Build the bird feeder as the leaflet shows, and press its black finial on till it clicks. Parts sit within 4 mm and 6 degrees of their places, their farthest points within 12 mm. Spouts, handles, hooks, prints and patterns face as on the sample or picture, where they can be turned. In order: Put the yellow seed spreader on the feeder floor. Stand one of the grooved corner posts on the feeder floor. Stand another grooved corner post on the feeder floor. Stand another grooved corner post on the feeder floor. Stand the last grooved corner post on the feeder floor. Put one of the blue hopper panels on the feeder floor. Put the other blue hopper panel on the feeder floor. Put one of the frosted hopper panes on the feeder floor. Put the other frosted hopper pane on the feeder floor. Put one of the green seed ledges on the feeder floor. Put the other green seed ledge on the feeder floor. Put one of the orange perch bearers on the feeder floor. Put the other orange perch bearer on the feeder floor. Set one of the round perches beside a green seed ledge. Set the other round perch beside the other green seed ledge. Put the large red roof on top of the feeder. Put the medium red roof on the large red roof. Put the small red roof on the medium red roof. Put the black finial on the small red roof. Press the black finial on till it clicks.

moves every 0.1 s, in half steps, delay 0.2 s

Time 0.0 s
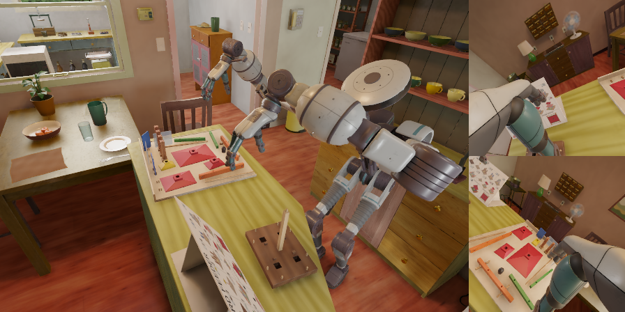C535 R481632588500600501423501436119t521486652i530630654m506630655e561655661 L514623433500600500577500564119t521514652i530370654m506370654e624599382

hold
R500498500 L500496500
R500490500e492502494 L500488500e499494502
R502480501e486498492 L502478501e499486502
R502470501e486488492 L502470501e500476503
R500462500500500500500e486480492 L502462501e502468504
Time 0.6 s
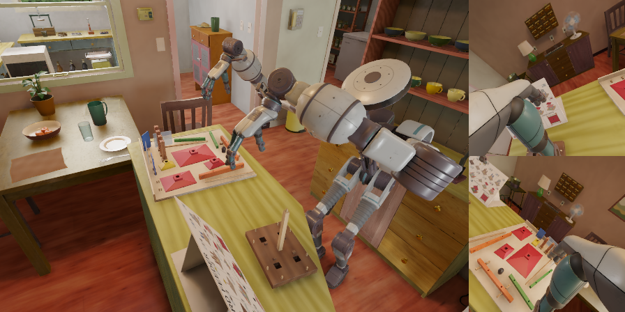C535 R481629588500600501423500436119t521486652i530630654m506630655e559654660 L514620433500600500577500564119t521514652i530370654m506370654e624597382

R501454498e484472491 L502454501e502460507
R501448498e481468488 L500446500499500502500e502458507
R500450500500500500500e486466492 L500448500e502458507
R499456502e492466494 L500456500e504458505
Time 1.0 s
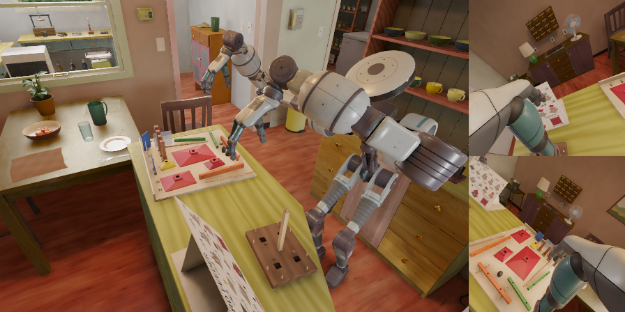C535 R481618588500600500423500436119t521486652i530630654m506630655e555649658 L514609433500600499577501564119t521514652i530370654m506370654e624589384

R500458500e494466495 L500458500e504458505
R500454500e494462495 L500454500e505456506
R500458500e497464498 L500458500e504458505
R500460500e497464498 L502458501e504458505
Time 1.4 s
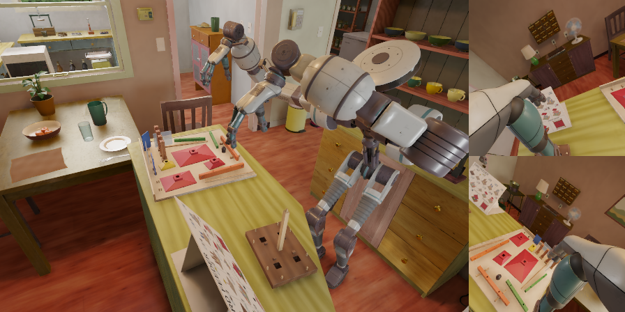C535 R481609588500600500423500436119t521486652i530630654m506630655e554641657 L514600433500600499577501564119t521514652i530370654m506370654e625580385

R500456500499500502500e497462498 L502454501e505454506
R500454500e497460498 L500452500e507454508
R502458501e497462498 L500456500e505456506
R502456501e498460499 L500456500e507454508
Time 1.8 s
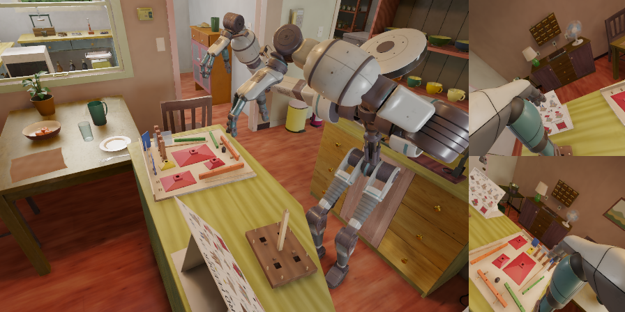C535 R481599588499600500423499436119t521486652i530630654m506630655e553632656 L514589433500600499577501564119t521514652i530370654m506370654e626570387

R500458500e500460500 L502458501499500502500e508454506
R501456498e498458499 L502452501e508452509
R500456500e500458500 L502456501e508452509
R500454500e502456501 L502456501e510450510
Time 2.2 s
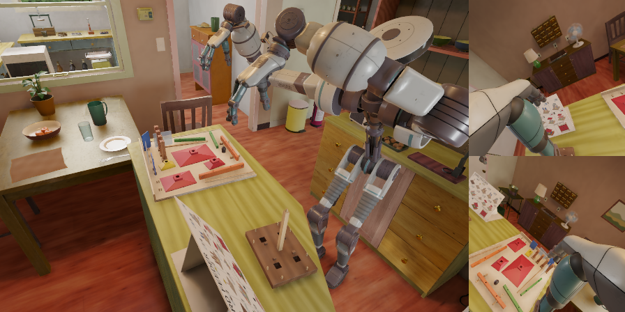C535 R482590588499600500423499436119t521486652i530630654m506630655e552623656 L514580434499600499577502564119t521514652i530370654m506370654e628560388

R500454500e503456502 L500454500e510448513
R502452501499500502500e505454504 L500450500e514446515
R502458501e506456505 L502458501e514450515
R500460500e505456504 L502460501e515452516
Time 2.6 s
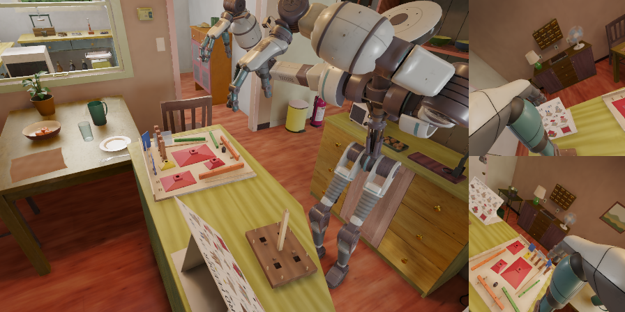C535 R482579589499600499423499436119t521486652i530630654m506630655e553613656 L514569434499600499577502564119t521514652i530370654m506370654e630548391

R498460499e505452504 L498462499e516452519
R498466496e508452506 L497468498e516454522
R498478496501498498500e510460507 L497482498e514464521
R497488498e505474504 L498494496501500498500e509480514
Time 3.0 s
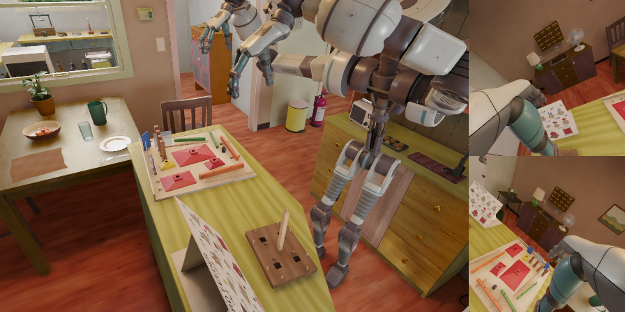C535 R482571588499600500423499436119t521486652i530630654m506630655e554603658 L514561434499600499577501564119t521514652i530370654m506370654e633538395

R495498496501500498500e498492499 L495506496e500496507
R495504496e495504494 L494512495501500498500
Re498502499
R500494500
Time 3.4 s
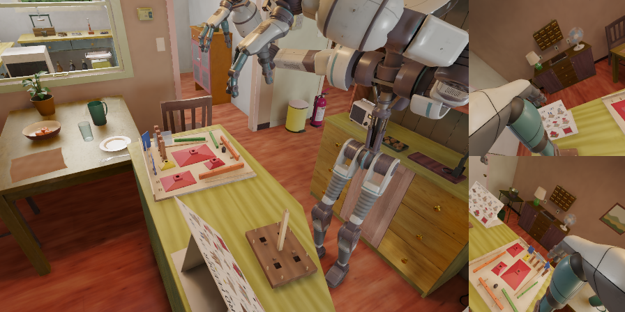C535 R481571588501600501423501436119t521486652i530630654m506630655e554600658 L513563433501600500577499564119t521514652i530370654m506370654e634536397

hold
hold
B500497496
B501491487
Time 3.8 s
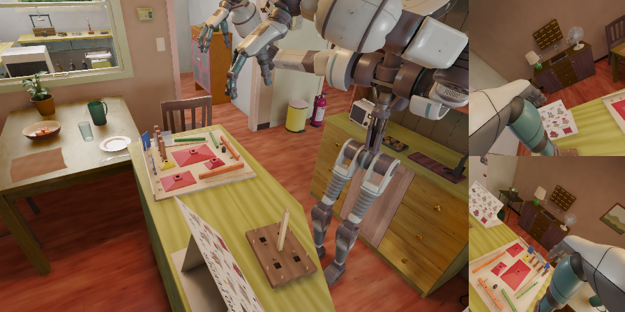C535 R481571588500600501423501436119t521486652i530630654m506630655e554600658 L514562433500600500577500563119t521514652i530370654m506370654e634536397

B502483474
B502476464
B502471457
B502470456
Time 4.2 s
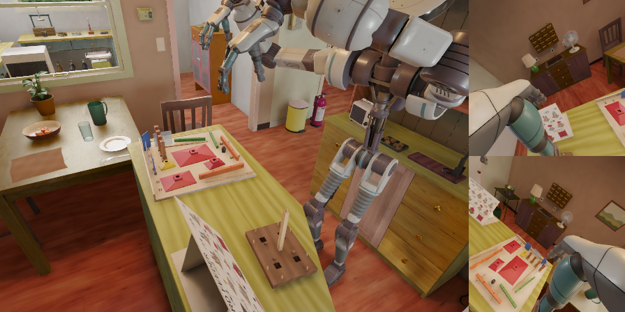C535 R481570604500600501419501441119t521486652i530630654m506630655e559600670 L503562447500600500581500558119t521514652i530370654m506370654e621536404

B502473459
B502478467
B501486479
B501495492
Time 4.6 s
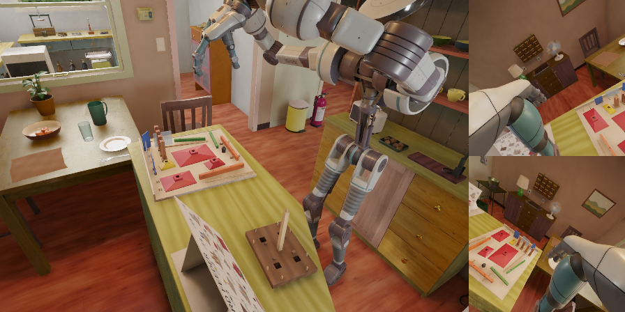C535 R483571640500600500412500452119t521486652i530630654m506630655e569600691 L484562482501600499588500547119t522514652i530370654m506370654e597536421

hold
hold
hold
hold
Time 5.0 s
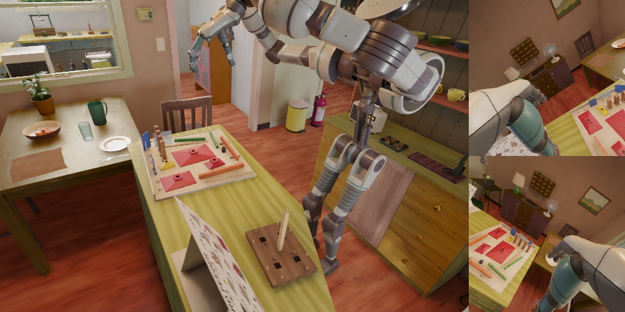C535 R484570639500600501412501453119t521486652i530630654m506630655e570600693 L484562480500600500588500547119t521514652i530370654m506370654e595536422

hold
hold
hold
hold
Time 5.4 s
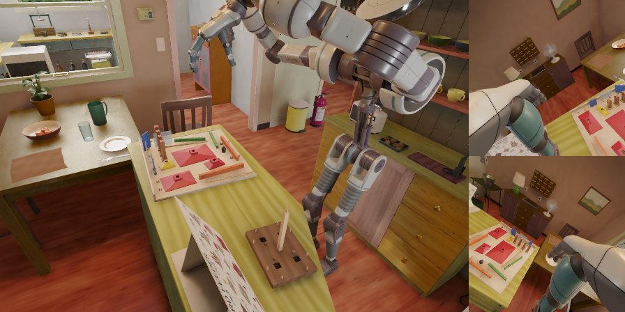C535 R484571641500600500412501453119t521486652i530630654m506630655e570600693 L484562482500600499589500546119t521514652i530370654m506370654e595536422

hold
R500500500 L500500500
Li499500500m500508500
Li496500500m500539493
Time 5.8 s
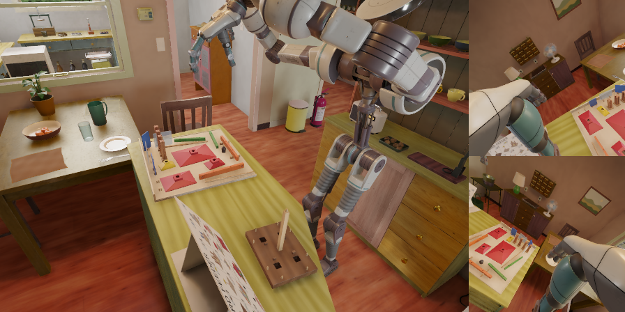C535 R484571640500600501412501453119t521486652i530630654m506630655e570600693 L484562481500600500589500546119t521514652i530370654m506370654e595536422

Li493500499m501567467
Li493500499m502562446
Lm501534453
Lm500510473
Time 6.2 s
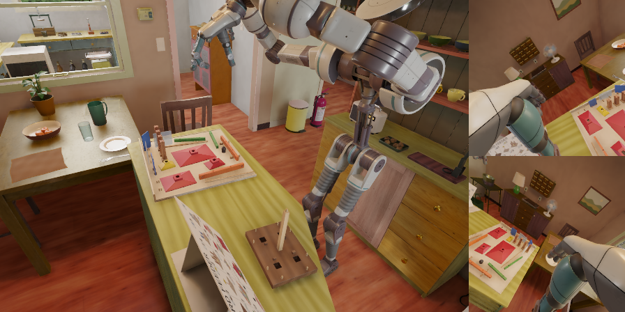C535 R484571640500600500412501453119t521486652i530630654m506630655e570600693 L484562482500600499589500546090t521514652i524371653m507435623e595536422

Lm501503491
Lm501501494
Lm501500496
hold
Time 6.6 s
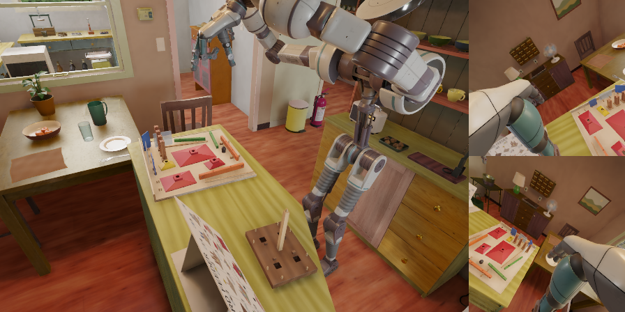C535 R484571640500600500412501453119t521486652i530630654m506630655e570600693 L484562482500600500589500546085t522514652i522371653m508446596e595536422

L496506502t500497501i500510502
L488518506502500501500t500494501i500513502
L475538514505498504500t500491501i500515501
L459558522509496504500t500490500i500512500
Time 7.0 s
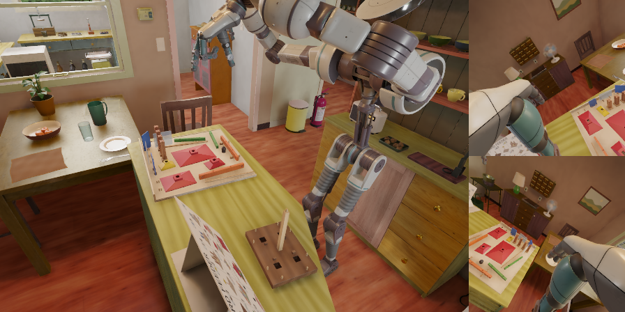C535 R484571640500600500412500453119t521486652i530630654m506630655e570600693 L482565483500600500588500547076t522509653i522382655m509445593e594537423

L450574527509496504500t500489500i500511500
L446580529510498507500t500489500i500510500
L445580531511498508500t500489500i500511500
L445582531511496508500t500489500i500511500
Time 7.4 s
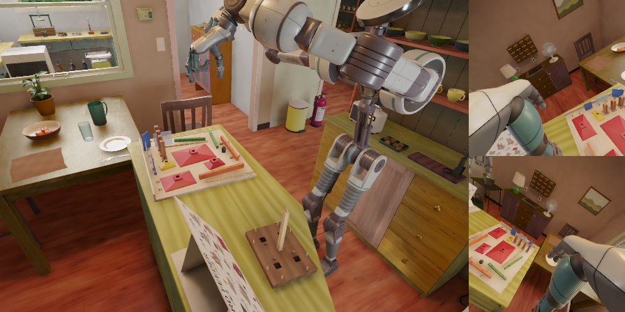C535 R483571640500600501412501453119t521486652i530630654m506630655e570600693 L473578488496600507587500549057t522498653i522394654m509445593e588546425

L445582531511496508500t500489500i500511500
L445584531511496508500t500489500i501511500
L443584530510496507500t500489500i501511500
L443584533510496507500t499490500i500504500
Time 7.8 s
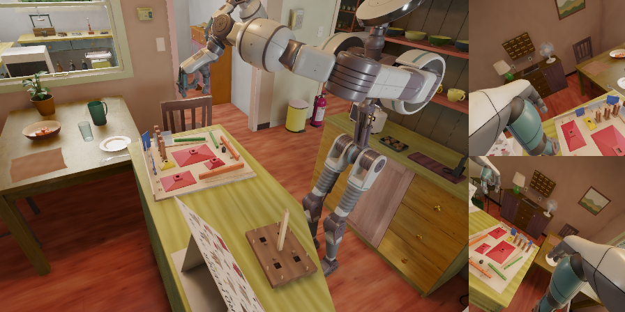C535 R484571640500600501412500453119t521486652i530630654m506630655e570600693 L459599496491598516586500551035t522483653i522410655m509445593e580557430

L445584531510496510500t500490500i500504500
L443584530510496510500t500499500i499500500
L443582530511496508500t501499500i501506500m500500499
L445582531511496508500t500501500i500501500
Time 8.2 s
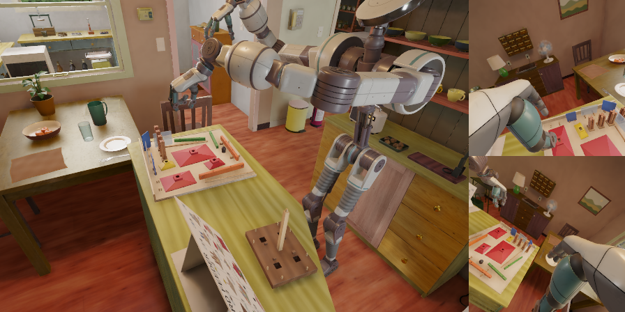C535 R484571640500600501412501453119t521486652i530630654m506630655e570600693 L446617503486596523584500554024t522474653i522414655m509445593e574569437

L445584531511496508500t500496500
L443586530510496510500t500495500
R500500500 L446586529510496510500t500495500m500500501
L450590527510496507500t500495499i501505499m500500499
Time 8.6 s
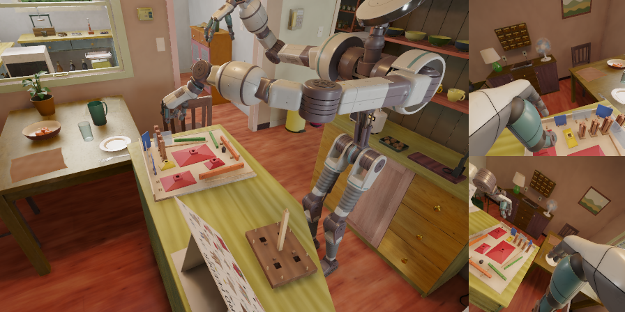C535 R484571640500600501412500453119t521486652i530630654m506630655e570600693 L435632509481594529583500555021t522472653i523415655m509445592e568582447

L455594524508496506500t499500500i500500501m500500501
L463598520507496508500t500498500i500501500m499500500
L471600516505496506500t499500500i499497500m500500501
L477602511504498505500i500499500
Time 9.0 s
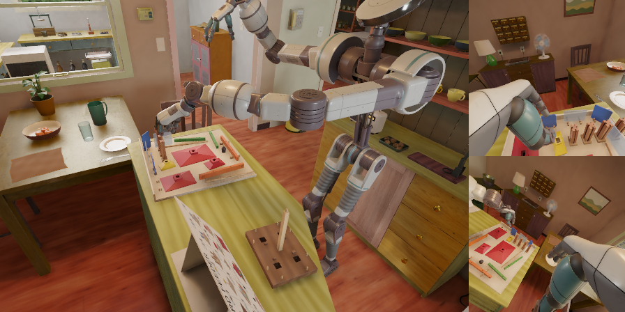C535 R484571640500600501412500453119t521486652i530630654m506630655e570600693 L425655515476591535582499558017t522469653i523417655m508445593e564595459

L483600510504498505500
L489596504t500501500
L494582501
L497560500
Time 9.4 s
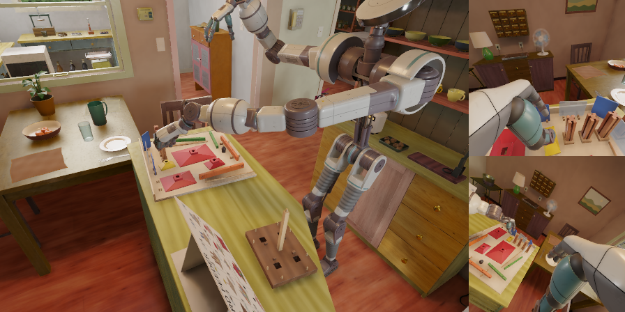C535 R484571640500600501412501453119t521486652i530630654m506630655e570600693 L422674517474589537581500558018t521469653i523415655m509445593e563607469

L500536500
L500516500
hold
hold
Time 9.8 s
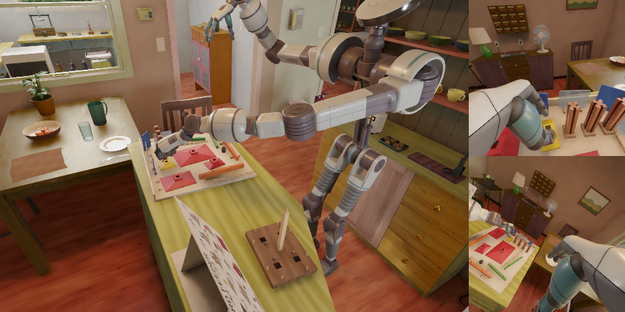C535 R484571640500600500412500453119t521486652i530630654m506630655e570600693 L421683517474589537581500558018t521469653i523415655m509445593e564612472

hold
L503516500
L503530500
L500536500
L498530499
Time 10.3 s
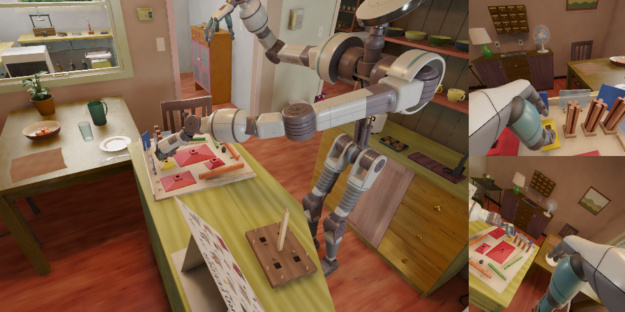C535 R484571640500600500412501453119t521486652i530630654m506630655e570600693 L422686517474589536581500558018t521469653i523415655m509445593e564613473

L500518500
L502506501
hold
L500500500
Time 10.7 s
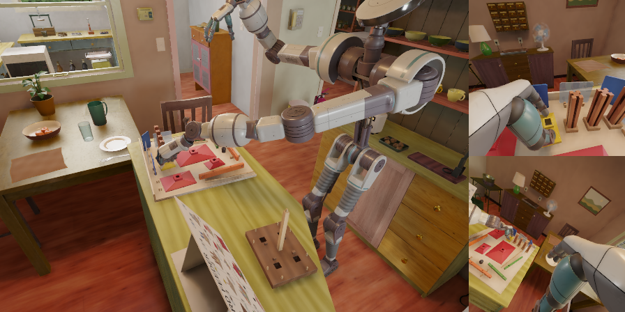C535 R484571640500600500412500453119t521486652i530630654m506630655e570600693 L421691517474589536581500558018t521469653i523415655m509445593e564615476

hold
Lt500499501i500503500
Lt500496500i500506500
Lt500495500
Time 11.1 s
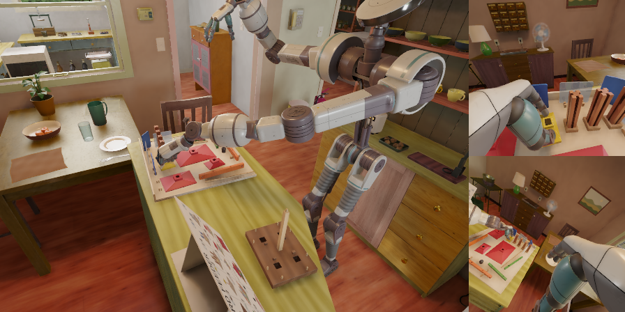C535 R484571640500600500412500453119t521486652i530630654m506630655e570600693 L421691517474589536581500558018t521469653i523416655m509445593e564616476

Lt500495500i500506500
Lt500496500i501506500
Lt500496500i501506500
Li501504499m500500499
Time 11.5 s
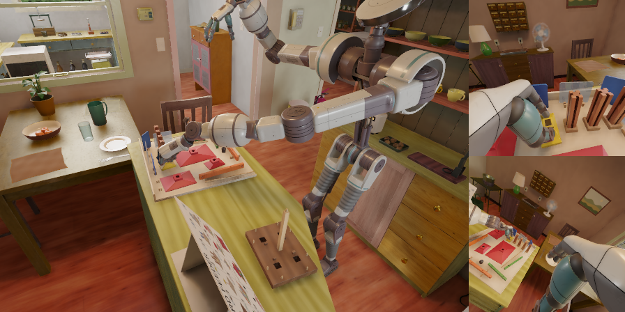C535 R484571640500600500412500453119t521486652i530630654m506630655e570600693 L421691517473589536581500558010t521464653i523422655m509445593e564616476

Lt501490497i501509496m500500497
Lt501484495i502515494m500501496
Lt502484495i503516495m500501496
L500498500t501487496i502513496m500500496
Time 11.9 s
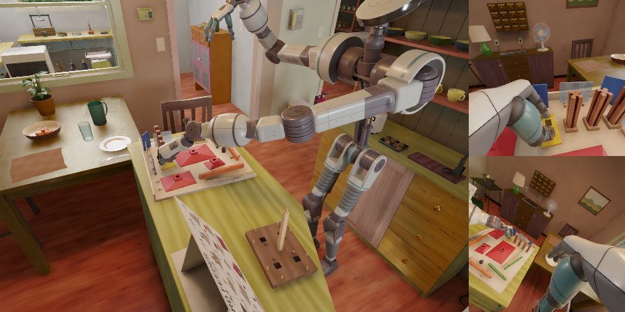C535 R484571640500600500412500453119t521486652i530630654m506630655e570600693 L421690517473589536581500558008t521463653i524424655m509446590e564615476

L500484500t501492498i501508498m500500496
L502466497t501494498i500507498m500500496
L514446485500496500500t501494499m500500496
L530440473500490500500m500500496
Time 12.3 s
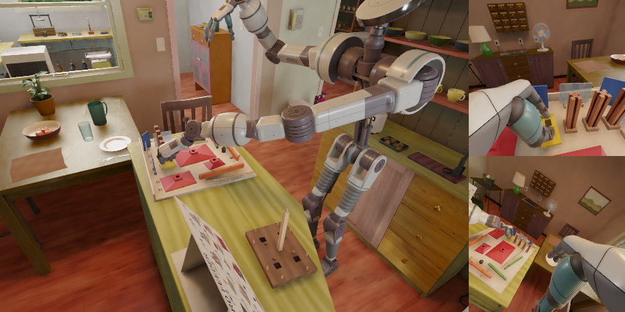C535 R483571640500600500412500453119t521486652i530630654m506630655e570600693 L422685517473589536581500559008t521464653i524424655m509446585e564613473

L551448451500484500500t501492498m500500496e525476399
L569462434501480498500t501490498i501509498m500500496
L576470427501476498500t502489497i502511497m500499497
L576470427501476498500t502487497i502512496
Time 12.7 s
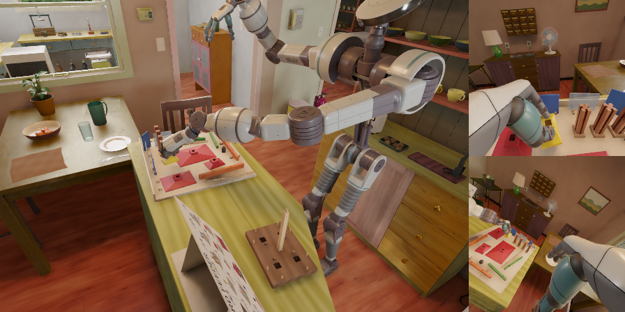C535 R484571640500600500412500453119t521486652i530630654m506630655e570600693 L432676508469589533574501567008t521463653i524424655m509446581e569608453

L577472430501476498500t502486496i502514495m500499499
L577470430500476497500t502484496i502515495
L577470430500478497500
L576470427500478497500
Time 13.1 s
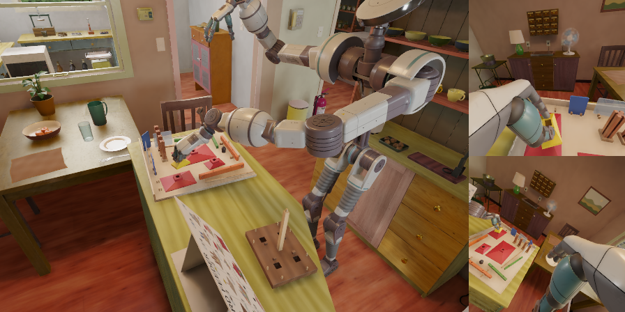C535 R484571640500600500412500453119t521486652i530630654m506630655e570600693 L448669492463589527560501580009t521463653i524424655m509444579e578604433

L576472427500476497500
L575472429500476497500
L575472429500476497500
L575470429501476498500
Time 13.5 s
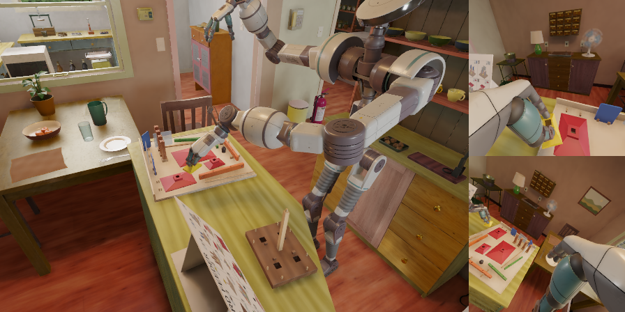C535 R484571640500600500412500453119t521486652i530630654m506630655e570600693 L466662474458589519543501590008t521463653i524424655m509444579e589601418

L575470429501476498500
L576470427500476497500
L576472427500476497500
L575472429500474497500
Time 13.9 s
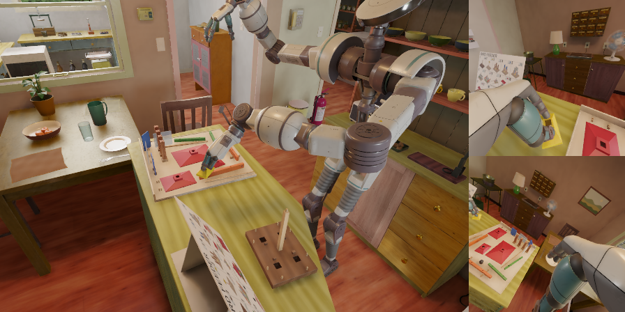C535 R484571640500600500412500453119t521486652i530630654m506630655e570600693 L482655458455589512527501596008t521463653i524424655m509444579e600597406

L575470429500474497500
L572468429500476497500
L574470428500476497500
L575472429500476497500
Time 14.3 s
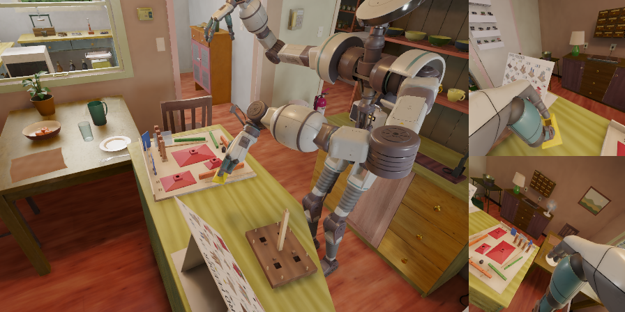C535 R484571640500600500412500453119t521486652i530630654m506630655e570600693 L496649445454589505511500599008t521463653i524424655m509444579e612594396

L575472429500476497500
L575470429500474497500
L575470429500474497500
L574470428500476497500e560458470
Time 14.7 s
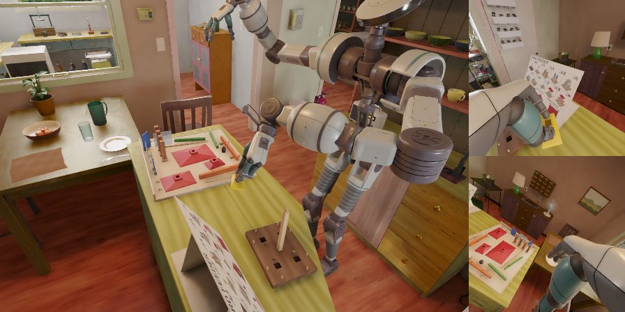C535 R484571640500600500412500453119t521486652i530630654m506630655e570600693 L513643429455589496493500600008t521463653i524424655m509444579e626591389

L574470428500476500500e563452472
L575468429500474500500e565468476
L575470429500474497500e563466479
L572474429500476497500e563458482
